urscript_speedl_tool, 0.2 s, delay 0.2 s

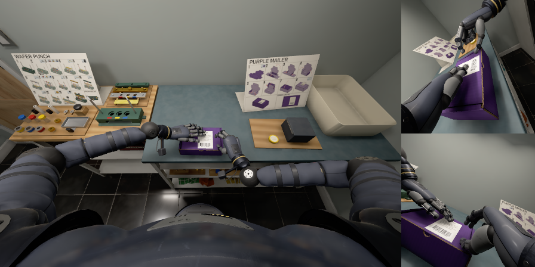R 86 579 330, -38 72 58, -6 -64 76, 32, tips 15 26 124, 24 72 126, 6 72 125, -10 40 66, -21 39 60. L -68 634 356, 20 98 9, -91 22 -34, 28, tips 56 -104 75, 27 -143 97, 3 -151 105, -18 -144 98, -40 -122 85. Base. Head 0 57. Camera 1548, 0 84 55, 100 0 0

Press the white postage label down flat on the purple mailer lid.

speedl(in_tool([-0.062, 0.039, -0.088, 0.00, 0.00, 0.00]), a=5) # right
rq_move(47) # right
set_thumb([0.005, -0.002, 0.000]) # right
set_index([0.000, 0.000, 0.000]) # right
set_middle([0.000, 0.000, 0.000]) # right
set_ring([0.000, 0.000, 0.000]) # right
set_little([0.000, 0.000, 0.000]) # right
speedl(in_tool([0.118, 0.004, -0.028, 0.00, 0.00, 0.00]), a=5) # left
rq_move(196) # left
set_thumb([0.000, 0.000, 0.000]) # left
set_index([0.000, 0.000, 0.000]) # left
set_middle([-0.002, -0.007, -0.005]) # left
set_ring([0.000, 0.000, 0.000]) # left
set_little([0.000, 0.000, 0.000]) # left
set_base([0.000, 0.000, 0.00])
set_head([0.00, 0.00])
